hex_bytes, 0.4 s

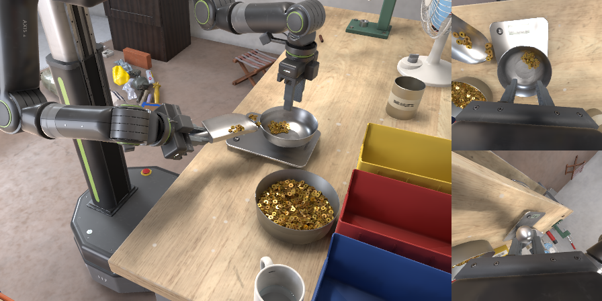R -56 540 698, 58 57 58, -34 -48 81, 17. L 168 511 802, -1 100 0, 59 0 81, 40. Camera 644, 0 64 77, 100 0 0

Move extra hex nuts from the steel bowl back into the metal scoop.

800800800800800800FFC8008028417F88017CAA3C
